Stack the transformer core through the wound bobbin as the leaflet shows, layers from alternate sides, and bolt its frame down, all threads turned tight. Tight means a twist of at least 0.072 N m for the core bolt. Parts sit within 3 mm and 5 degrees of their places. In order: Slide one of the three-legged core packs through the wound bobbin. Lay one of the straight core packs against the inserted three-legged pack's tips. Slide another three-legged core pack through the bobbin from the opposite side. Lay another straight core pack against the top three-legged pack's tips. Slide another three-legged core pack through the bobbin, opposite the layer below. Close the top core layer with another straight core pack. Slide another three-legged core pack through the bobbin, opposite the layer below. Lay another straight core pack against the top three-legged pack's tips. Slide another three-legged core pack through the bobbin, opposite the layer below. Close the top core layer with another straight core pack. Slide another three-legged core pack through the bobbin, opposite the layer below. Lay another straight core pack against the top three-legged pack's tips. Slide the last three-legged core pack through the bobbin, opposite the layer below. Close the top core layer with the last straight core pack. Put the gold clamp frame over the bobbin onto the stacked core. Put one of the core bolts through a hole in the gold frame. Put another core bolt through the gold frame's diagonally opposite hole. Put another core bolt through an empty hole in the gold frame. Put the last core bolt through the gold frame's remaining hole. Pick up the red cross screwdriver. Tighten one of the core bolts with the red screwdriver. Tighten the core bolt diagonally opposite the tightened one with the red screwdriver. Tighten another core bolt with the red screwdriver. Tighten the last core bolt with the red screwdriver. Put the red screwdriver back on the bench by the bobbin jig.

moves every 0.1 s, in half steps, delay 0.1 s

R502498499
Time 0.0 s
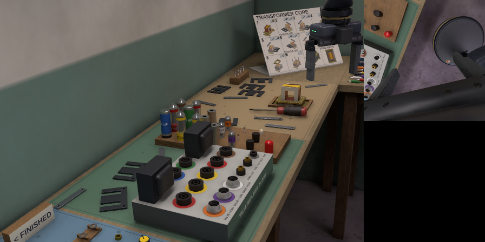C522 R586574487501600500596499527110e659476468

B501501503
B504505511
R502500501 B507510522
B510515534
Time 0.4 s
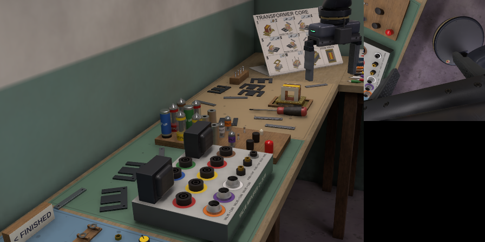C522 R583574485501600500595499530110e656476468

B513519544
B516523553
B518527560
B520530568
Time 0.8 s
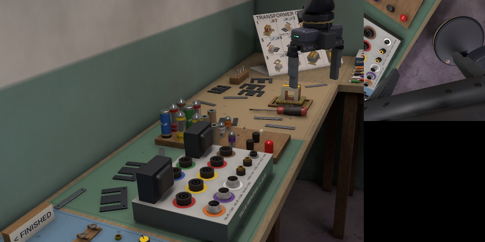C522 R569574474501600501591499542110e646476467

B521532573
B522534577
B523535578
B523534578
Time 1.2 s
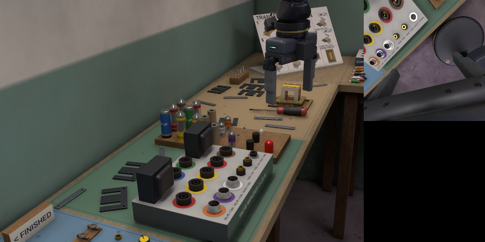C522 R549574452501600501579499561110e627476462

B522534578
B521533573
B520531569
B519528564
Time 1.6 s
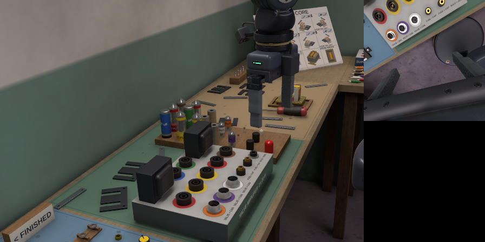C522 R535574425501600501563499578110e608476453

B517524556
B514520546
B511516536
B508511526
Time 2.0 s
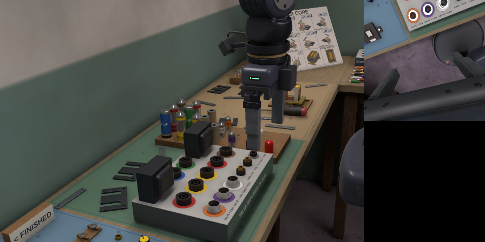C522 R529574405500600501550499587110e595476443

B504506516
hold
hold
hold
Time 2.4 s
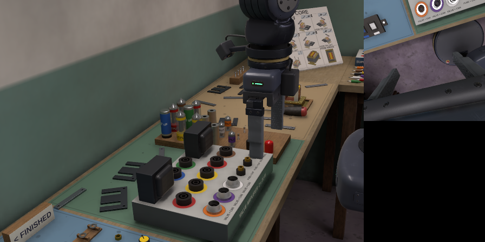C522 R529574399500600501546499589110e592476439

hold
R500500508500502500500
R502502520500504500500
R502504545500510500500
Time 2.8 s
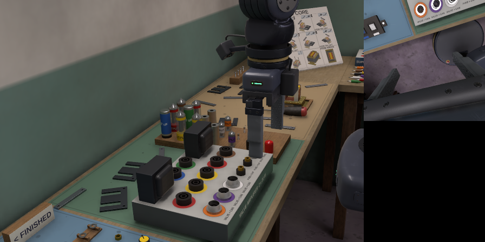C522 R528574401500600501548499588110e593476440

R501508568500514500500
R500512596500520500500
R501516612501524502500
R502516624501528502500
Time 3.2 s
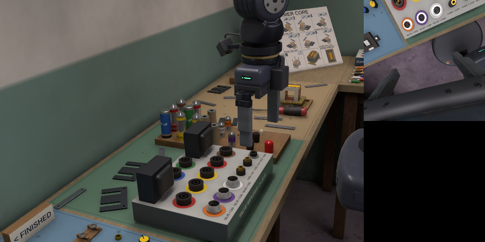C522 R528577420500600501560499580110e596475446

R500516627500528500500
R499518629500528500500
R499518629502528501500
R501516629502528501500
